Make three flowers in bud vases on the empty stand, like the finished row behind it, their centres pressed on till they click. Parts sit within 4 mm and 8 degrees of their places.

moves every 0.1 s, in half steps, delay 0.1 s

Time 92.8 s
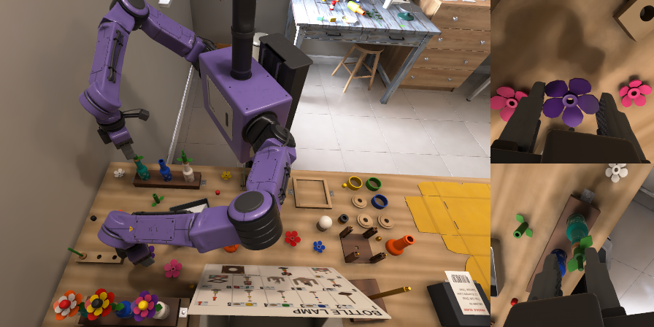C554 R411660370499600499440500580041e415584453 L432693303499600500445500584054e509607295

R458580402496478507500 L538416622501516499500e525450517
R459596406494478506500 L538414625500516497500e519446523
R462604409493478507500 L536414626500516497500e514446526
R462608409493480507500 L536412626501516499500e509444530
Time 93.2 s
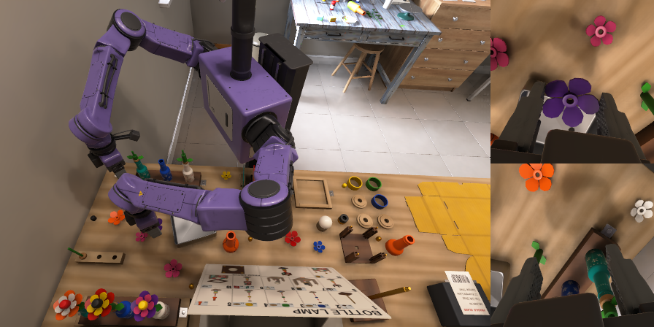C554 R404670355497600497432500573067e413593440 L438680321499600499452500588054e514599297

R463610410493480507500 L538414625501516499500e507444533
R463608413494480506500 L538414625501516499500e505442537
R467596423494482506500 L538414625501516499500e501442541
R473580437494486503500 L538414625501514499500e498442547
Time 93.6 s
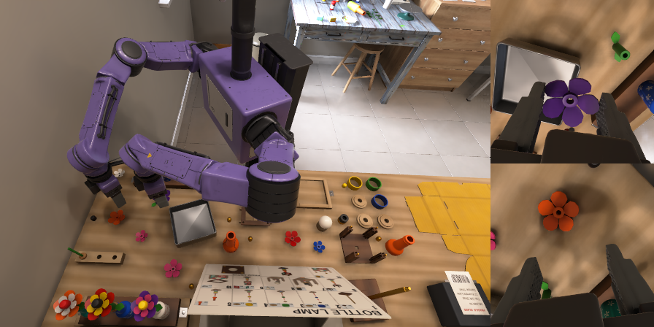C554 R399686342495600494424500565067e414608427 L443667340499600500460500592054e515590302

R482552459494490503500 L536414626501514499500e496442551
R492530477 L538418625501514499500e494444554
L534430615501514499500e491450551
L530446597501512499500e489460544
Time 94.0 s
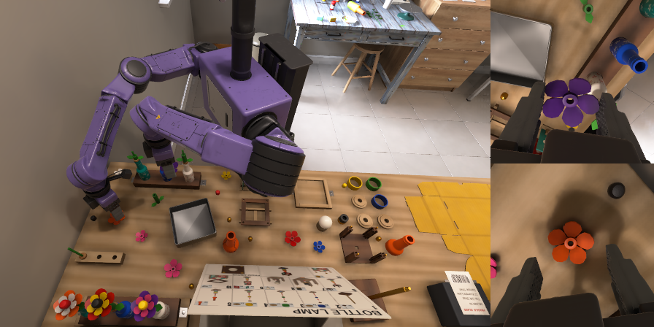C554 R396694336494600492421500561067e416619420 L448656356499600500466500594054e515582309

L519468565e492474530
L511484537e494488517
hold
L501498504500502500500
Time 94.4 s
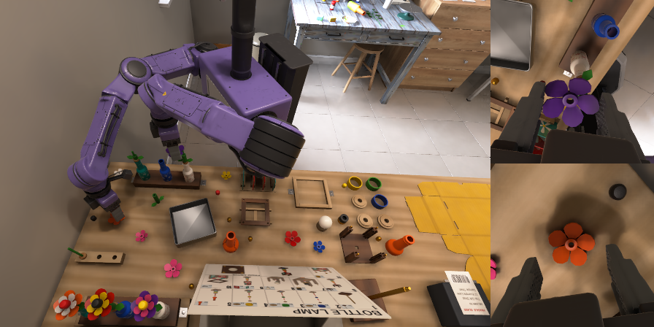C554 R396695336494599491421500561067e416619420 L452649368500600500471500596054e514576314

hold
hold
L512506521
L522512540
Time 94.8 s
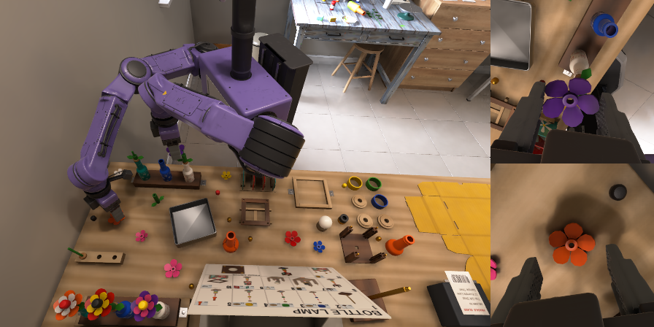C554 R396695335494599491421500561067e416619420 L452649368500600500471500596054e514576315

R499508499 L523516541
R496516499 L517518529
R497526497 L508518514
R496532496 L501518504
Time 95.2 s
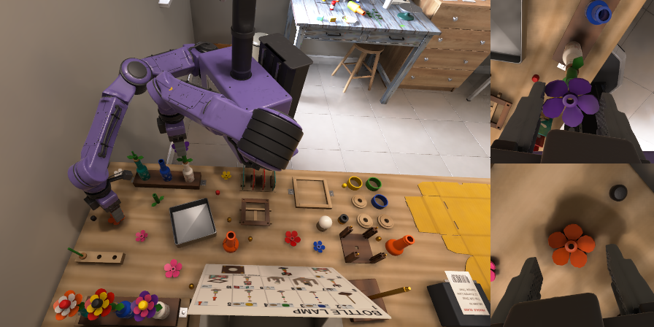C554 R396696335494599491421500561067e416620419 L455651374500600499471501596054e513575317

R496534496 L500518500
R497534497 L500518500
R499534499 L501526501e487510493
R499532499 L501536501e482510493
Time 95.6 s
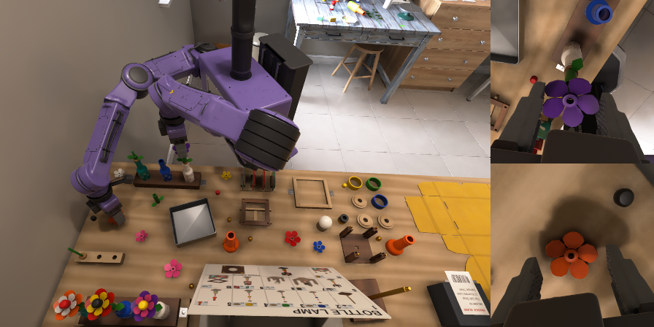C554 R395701335494599492421500561067e417623418 L455654374500600500471500596054e512575317

R500528500 L500536500
R500520500 L500528500
L500516500
hold
